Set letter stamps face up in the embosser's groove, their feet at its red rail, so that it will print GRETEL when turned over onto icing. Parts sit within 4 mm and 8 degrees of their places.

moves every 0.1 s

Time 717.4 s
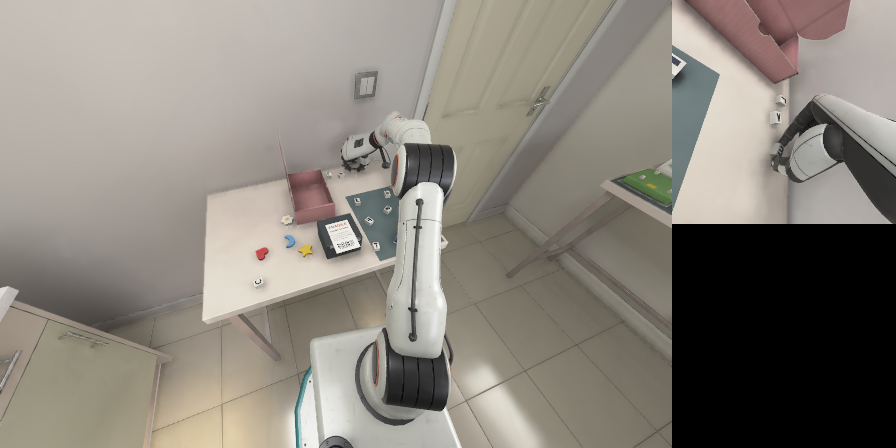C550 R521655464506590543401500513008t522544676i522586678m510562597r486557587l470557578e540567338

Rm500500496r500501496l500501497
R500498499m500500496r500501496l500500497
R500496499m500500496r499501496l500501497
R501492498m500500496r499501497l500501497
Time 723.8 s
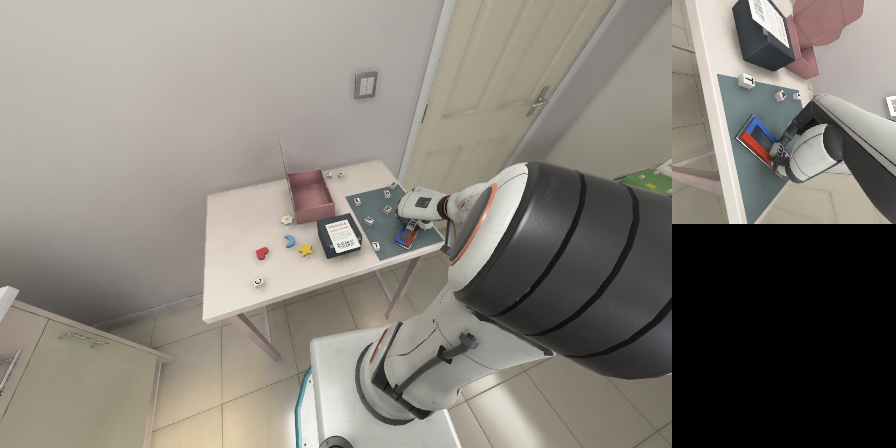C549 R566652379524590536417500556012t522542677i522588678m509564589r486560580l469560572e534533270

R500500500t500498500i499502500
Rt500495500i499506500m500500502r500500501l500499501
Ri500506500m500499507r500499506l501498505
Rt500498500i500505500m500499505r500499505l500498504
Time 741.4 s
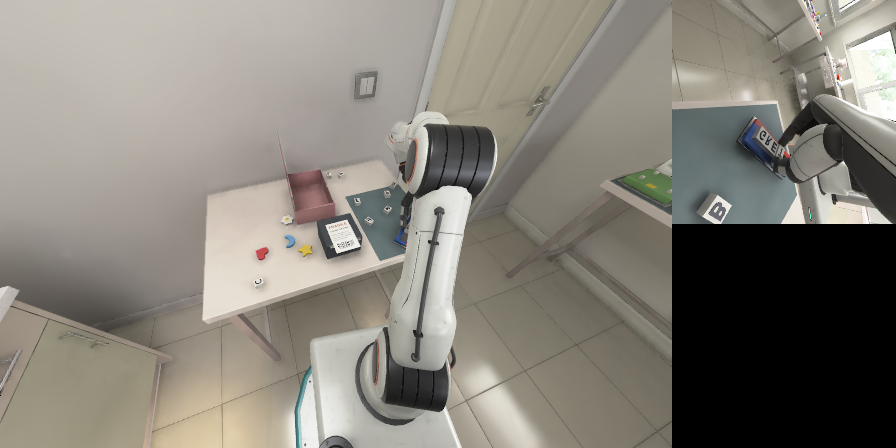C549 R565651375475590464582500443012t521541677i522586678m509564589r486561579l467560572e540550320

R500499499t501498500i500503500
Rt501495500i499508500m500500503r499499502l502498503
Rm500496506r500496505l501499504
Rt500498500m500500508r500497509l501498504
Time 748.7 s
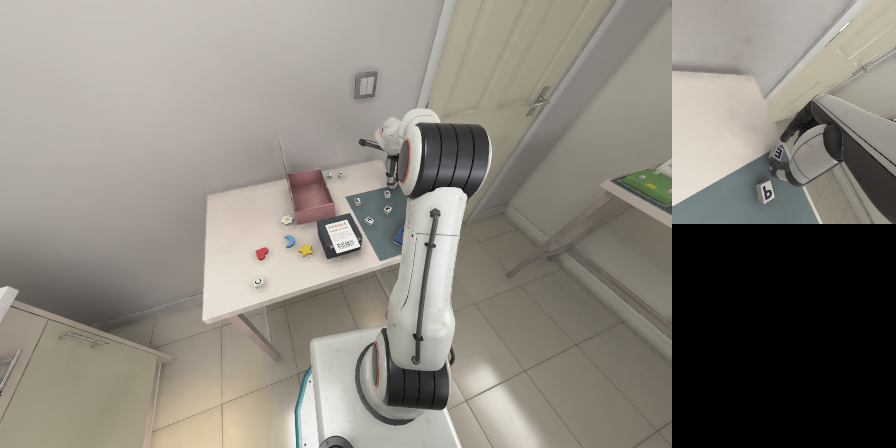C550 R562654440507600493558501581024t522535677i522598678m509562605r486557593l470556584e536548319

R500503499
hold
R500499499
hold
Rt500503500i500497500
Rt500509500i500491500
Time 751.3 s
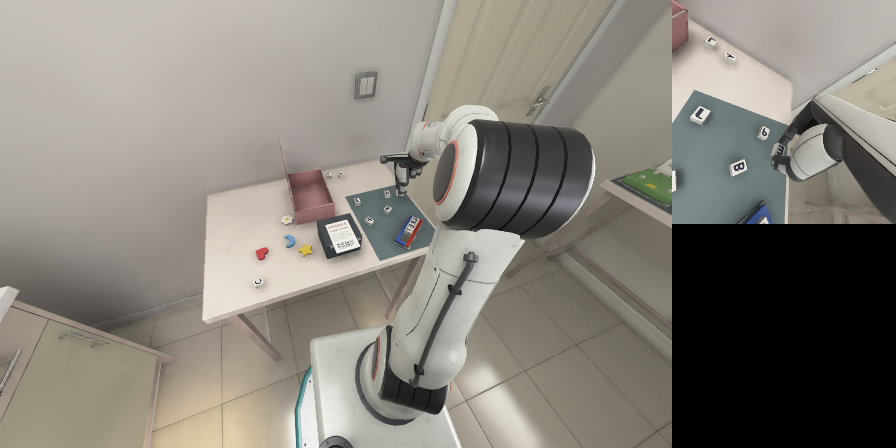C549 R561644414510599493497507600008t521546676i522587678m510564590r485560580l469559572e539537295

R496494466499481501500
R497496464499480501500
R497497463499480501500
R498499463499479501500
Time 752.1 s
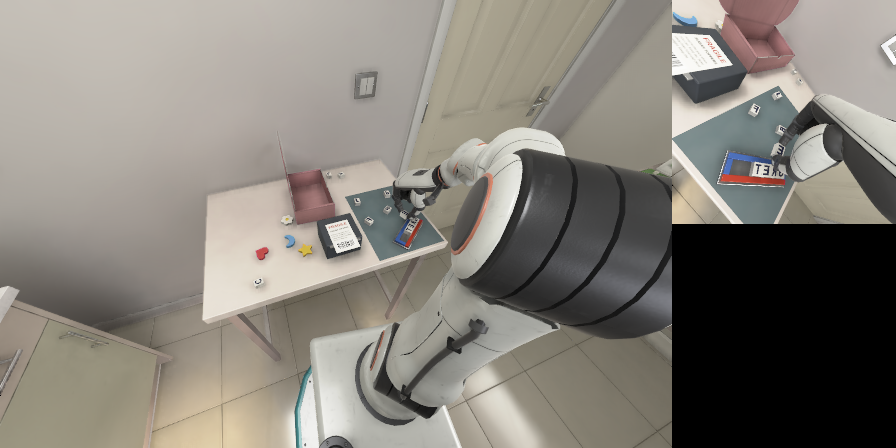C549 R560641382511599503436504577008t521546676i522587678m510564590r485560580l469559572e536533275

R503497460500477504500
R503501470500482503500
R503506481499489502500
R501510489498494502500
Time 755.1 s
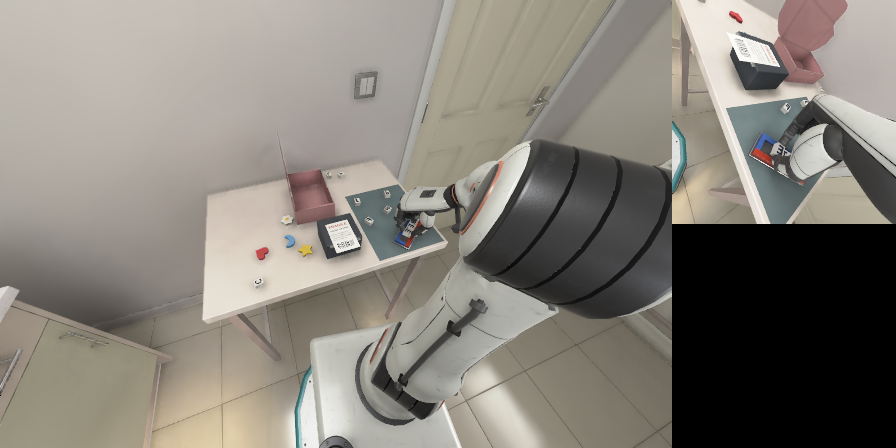C549 R561650371505600506418501557008t522546676i522587678m510564590r485560580l469559572e539533278

R500504500
R500505500
R501505500
R501503500
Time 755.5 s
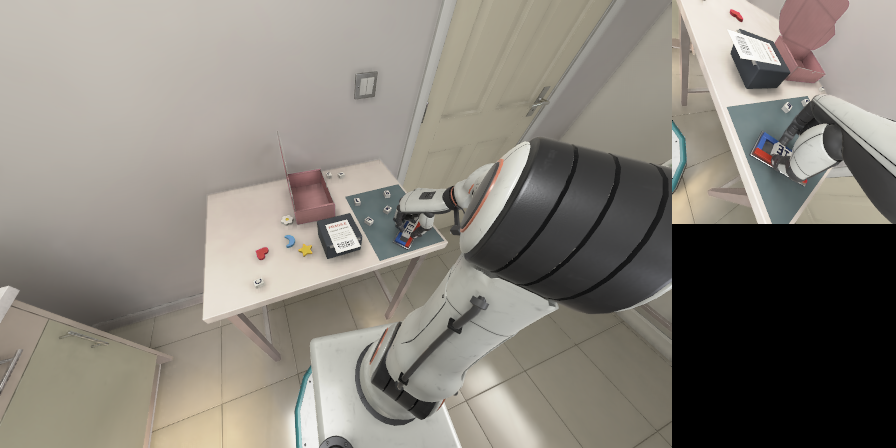C549 R561652371505600506418501557008t522546676i522587678m510564590r485560580l469559572e540534279

hold
R500500500
hold
hold
R501500500
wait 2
Rt500507498i501492498r500501500
Rt500503499i500497499
Rt500499500i500501500r500499500
R501499500t500499500i500501500r500499500
Rt500498500i500502500
Rt500498500i500502500
R500500500t500495500i500504500m500500501l500500501
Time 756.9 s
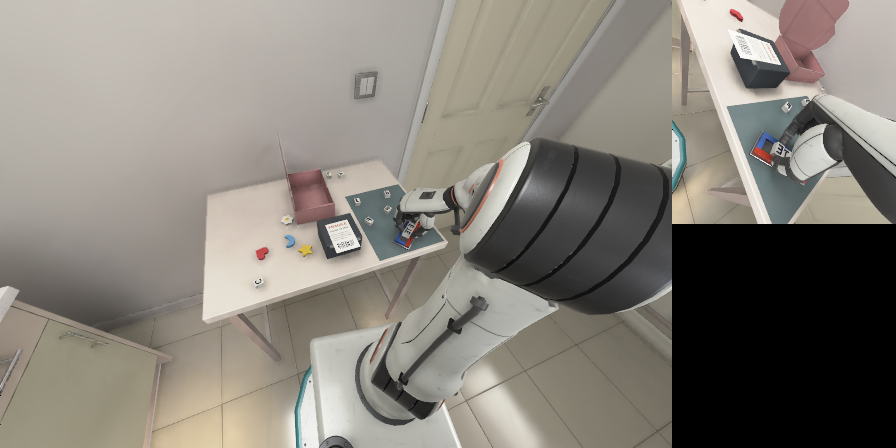C549 R562651371505600507418501557012t522543676i522591678m510564590r486560580l469559572e540534278

Rt500495500i500505500m500501505r500499502l500499502
Ri500503500m499500507r500498509l501497507
Rm499498511r500498507l501498505
Rt500499500l501498507
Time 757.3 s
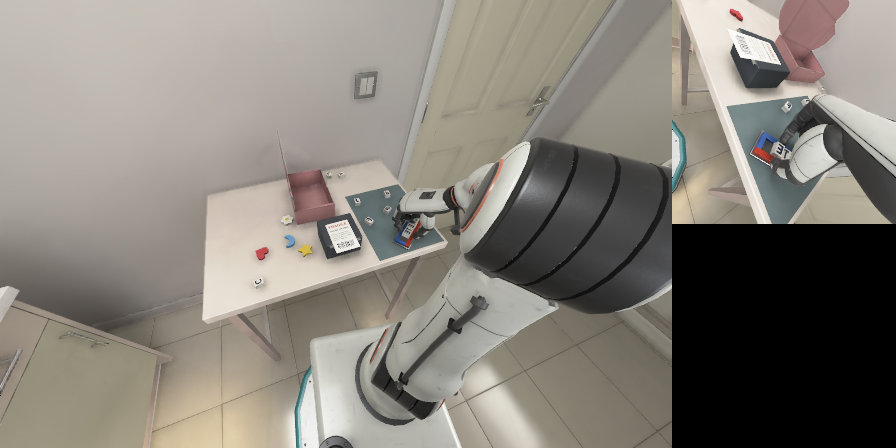C549 R562651371505600507418501557019t522539676i522595678m509563597r486558587l469556578e540534279

Ri499500500m500500503r500500503l501499506
Rm500500503
Rm500500503r500500503
Rm500500503r500500503l501500501
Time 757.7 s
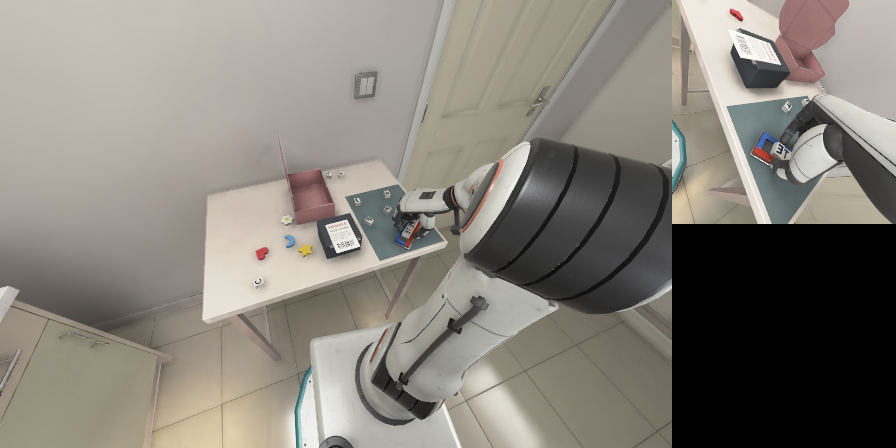C549 R562651371505600507418501557019t522538676i521596678m509561603r486557590l470555584e540534279

Rt500497500i500502500m500500503r500500503
R500497500499500501500r500500503l500500501
R500495500498500502500
R502492499497500502500
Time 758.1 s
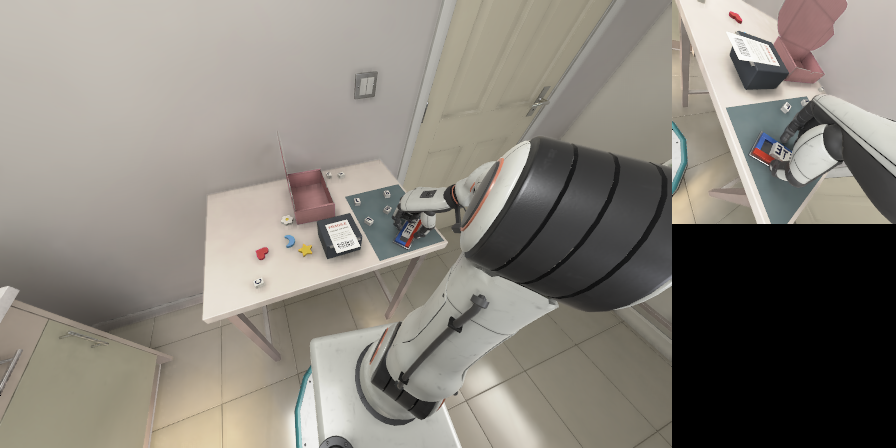C549 R562650371504600505418500557023t521535676i522598678m509561606r486557594l470555585e540534279

R504490498495500503500
R507490496494501504500
R511494494494501505500
R512497492494500505500
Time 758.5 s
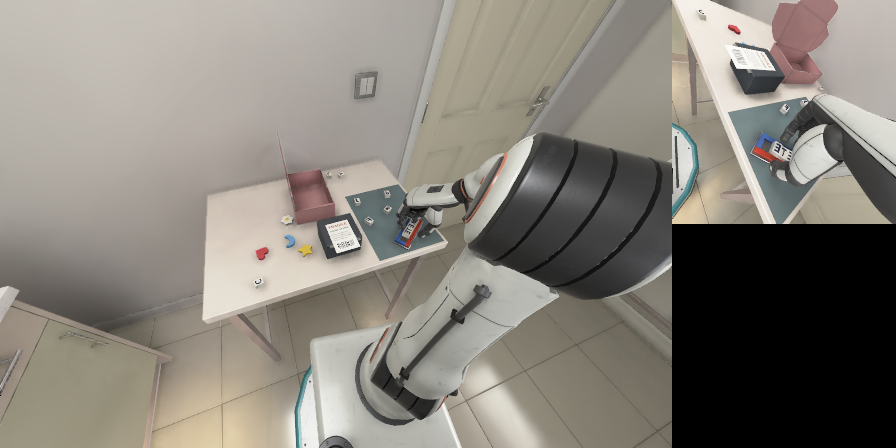C549 R564647369498600497419500558023t521535676i522598678m509561606r486557594l469555585e542534282

R512500493494500504500
R508503495494500503500
R504504497496500502500
R501504499498500501500
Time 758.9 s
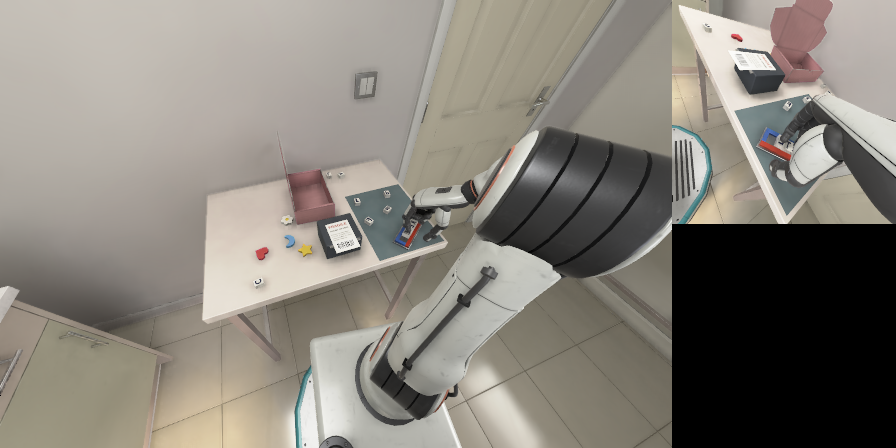C549 R568647366493599490418500558023t521535676i522598678m509561606r486557594l469555585e546536286

R500505499
R500507499
R500509498i499501500
R500509497
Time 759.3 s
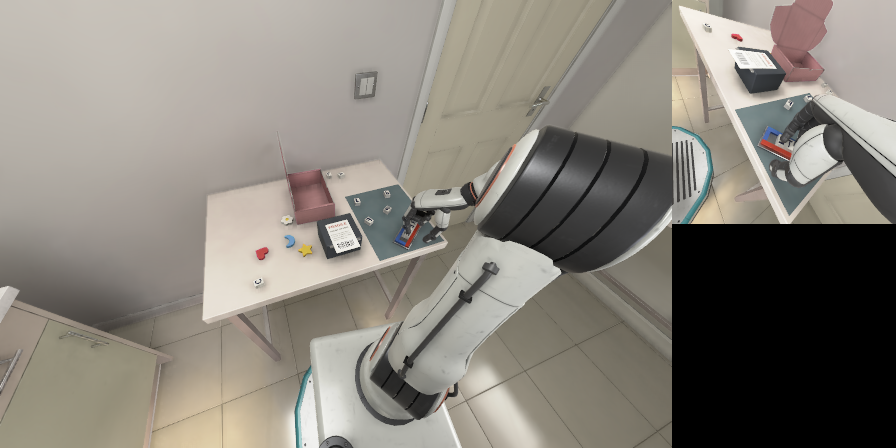C549 R568649367492599490419500558023t521535676i522597678m509561606r486557594l469555585e547536287

R500510497
R500513497
R500515496
R501516496498499498500i500502502
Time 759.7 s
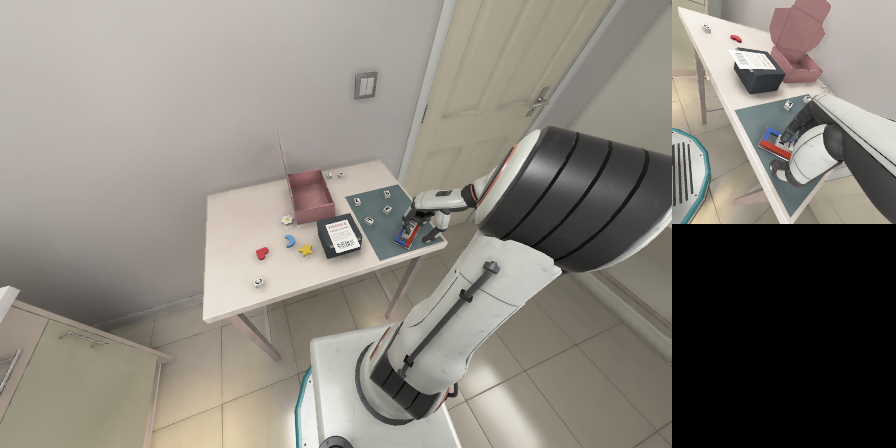C549 R568650367490599491419497558022t521535676i521596677m509561606r486557594l469555585e548536288

hold
Ri500503502
Ri499504502
R500515496
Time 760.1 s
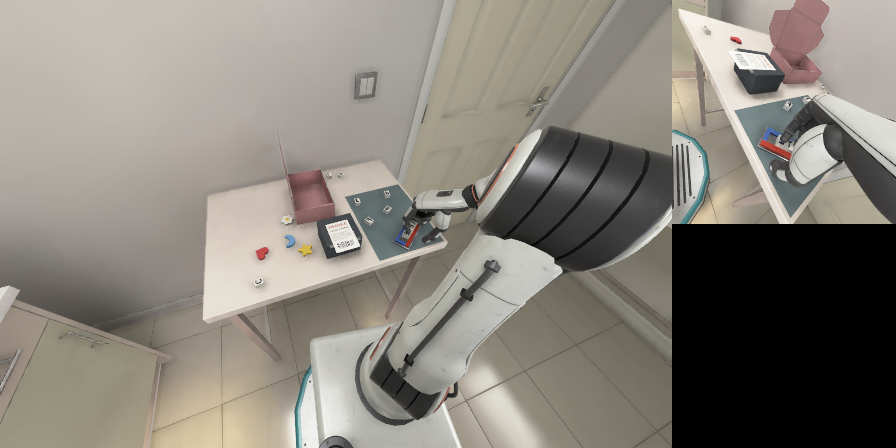C549 R568650367489599492419496558022t521535676i522596677m509561606r486557594l469555585e548536288

R500509497
R500501499
R499497501i499504501
R498495501
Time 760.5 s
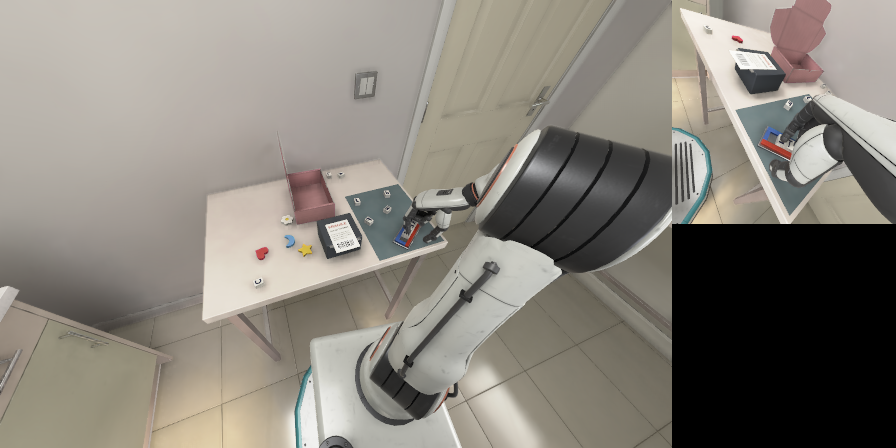C549 R568649366491599490418499558024t521535676i521600679m509561606r486557594l469555585e548536287

R498492502i500501500
R497489504500501499500i500498499
R491489510500503499500
R485489518500504498500i500498499
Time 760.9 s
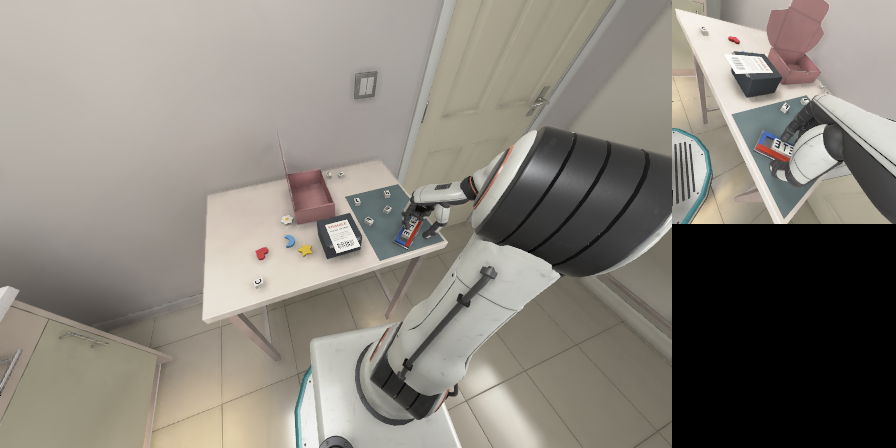C549 R566645369493599489420500559023t521535676i521599678m509561606r486557594l469555585e546535286

R476492530501505498500
R468495540502508497500
R464497544502509497500
R463496546502510497500
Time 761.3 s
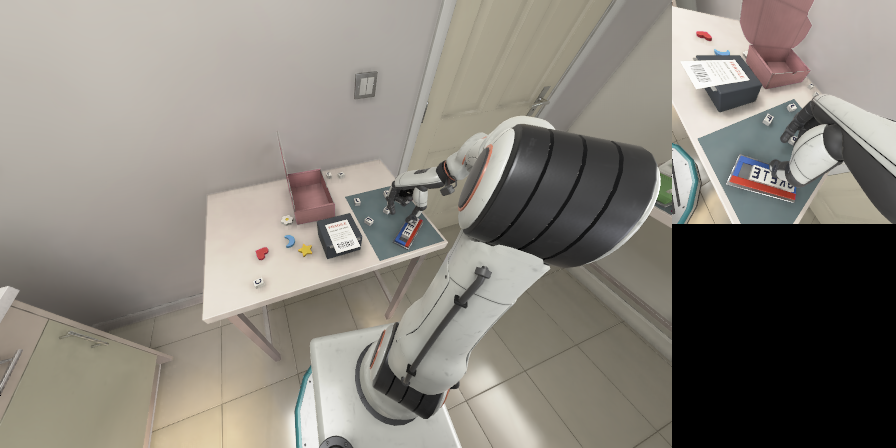C549 R554642385496599490426504567023t521535676i521598678m509562606r486557594l469555585e543536288

R464495545503510497500
R463493545504510497500
R463493544504509497500
R462494544504509497500
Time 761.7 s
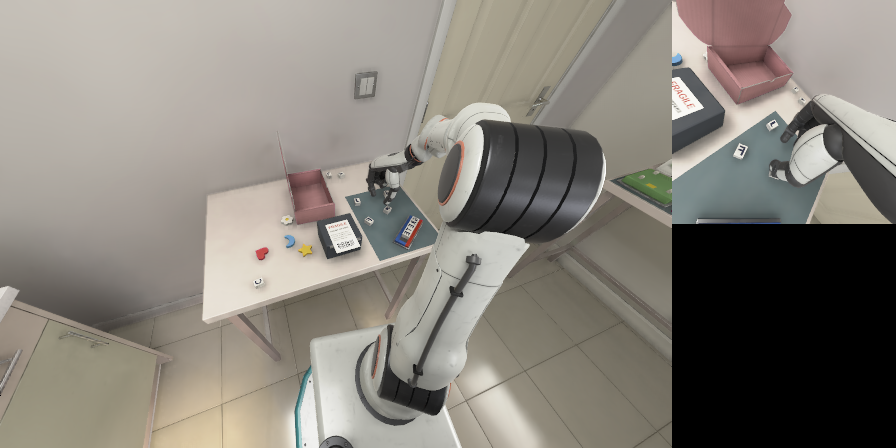C549 R538640405500600491437507577023t521535676i521598678m509562606r486557594l469555585e540537295

R462496544504509497500
R461498544504509496500
R461501543504509496500
R460501542505508497500
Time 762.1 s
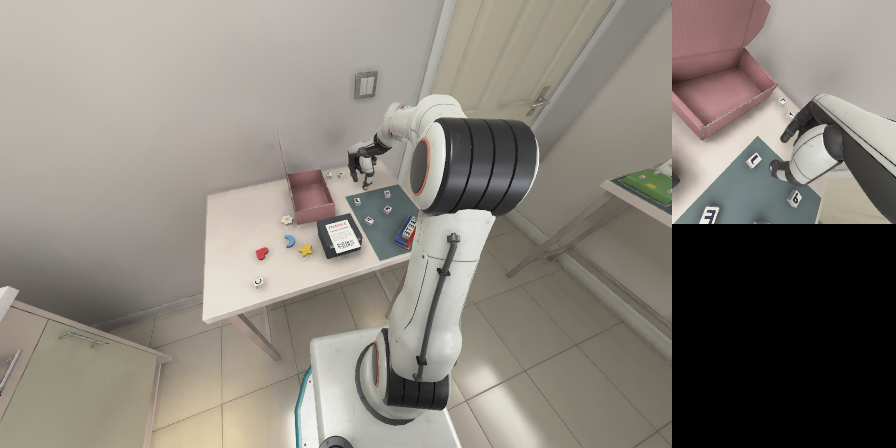C549 R522640424505600494448508585023t521535676i521598678m509562606r486557594l469555585e535540305

R459501542506508497500
R459500541506508497500
R459499538506507497500
R461499535506507497500
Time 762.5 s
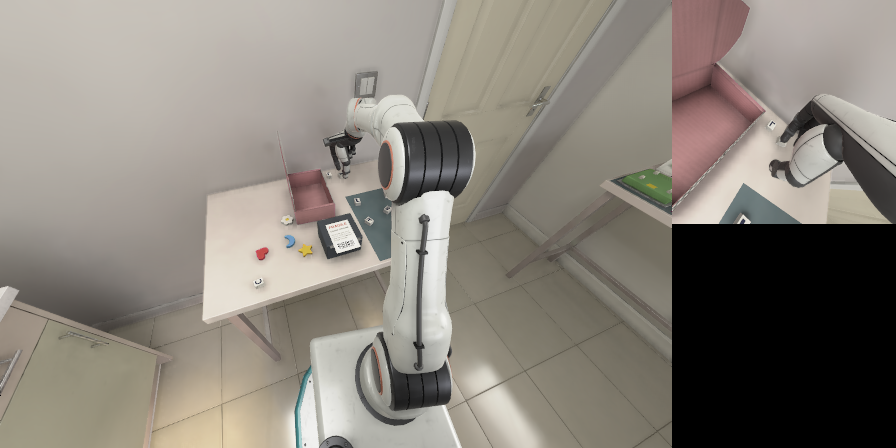C550 R504640443510599498459506591023t521535676i521598678m509562606r486557594l469555585e528547316

R468501528506505497500
R477503519505503498500
R488505510503502499500
R496506505
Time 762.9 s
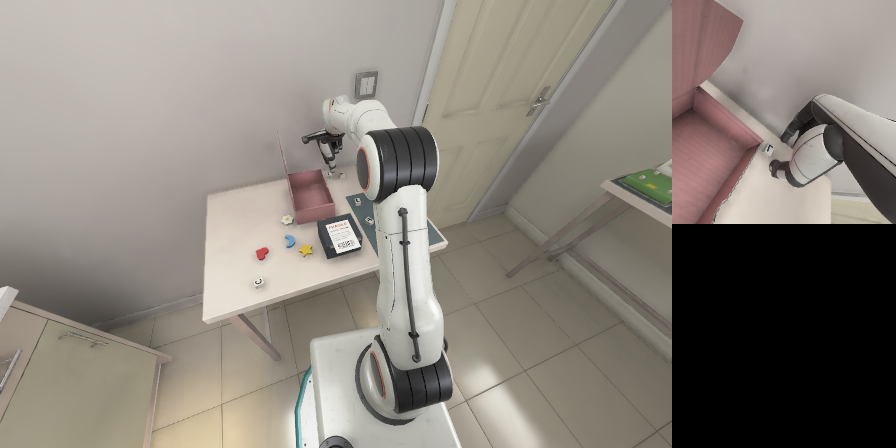C550 R493641452513599502465503594023t521535676i521598678m509562606r486557594l469555585e522552323

R499505502502501500500
R500503500
hold
hold
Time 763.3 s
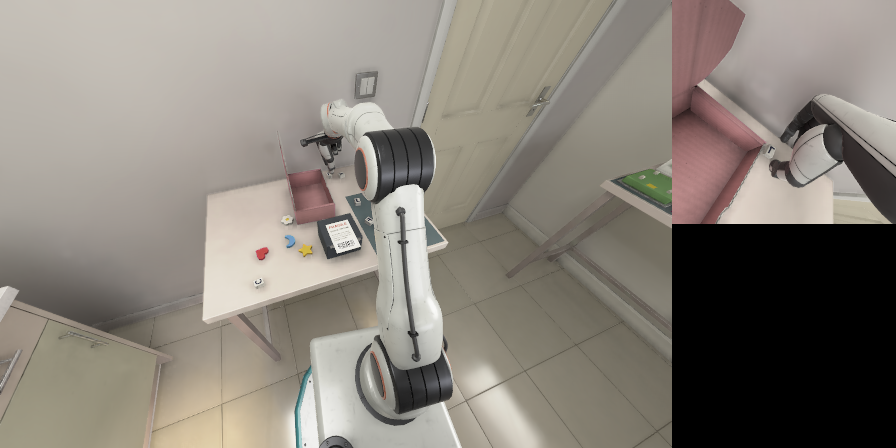C550 R493643453514599504466501594023t521535676i521598678m509562606r486557594l469555585e521552323

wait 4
R501499498
hold
R501499499
hold
hold
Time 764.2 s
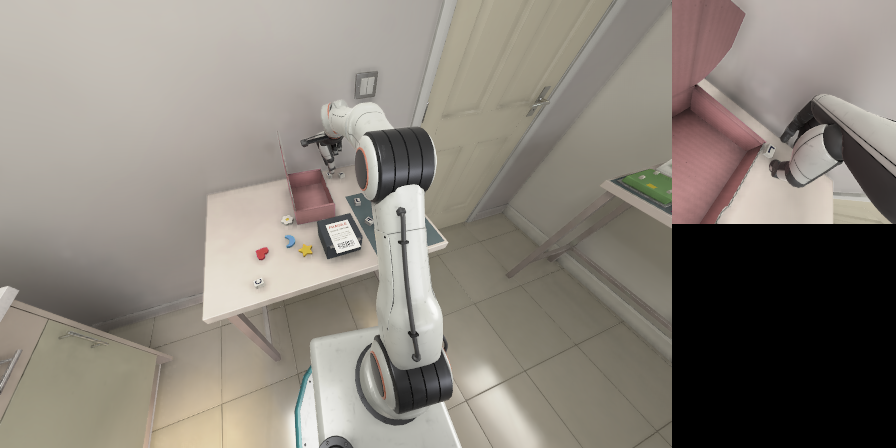C550 R493643453513599504466501594023t521535676i521598678m509562606r486557594l469555585e522552323

R501501500
R501505501
R500511502
R500516502
